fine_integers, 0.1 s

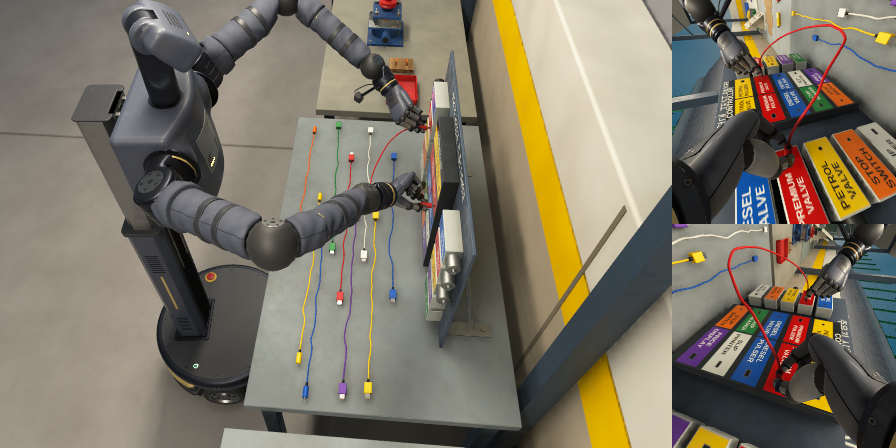R 664 -109 273, 82 -8 -57, 10 100 1, 2, tips 15 35 124, 16 59 126, 7 45 63, -10 43 56, -22 42 51. L 691 189 273, 81 -7 -58, 9 100 0, 2, tips 15 -35 124, 16 -59 126, 7 -45 63, -10 -43 56, -22 -41 51. Base. Camera 435 -960 1260, 0 62 -78, 100 -1 0
66449,-10859,27261,1097,21795,-474,210,1545,3478,12401,1562,5871,12593,657,4506,6313,-1045,4300,5630,-2200,4179,5114,69129,18918,27316,969,21841,-528,168,1544,-3539,12404,1597,-5913,12650,666,-4500,6307,-1006,-4262,5640,-2176,-4126,5115,0,0,0

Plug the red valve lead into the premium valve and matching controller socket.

66598,-11083,27345,1104,21769,-487,0,1625,4568,12059,1721,4724,12191,646,4502,6331,-1070,4312,5599,-2168,4224,5074,69252,19170,27366,960,21829,-528,0,1631,-4569,12056,1759,-4776,12307,664,-4499,6286,-1017,-4282,5618,-2146,-4123,5096,-6,0,-1
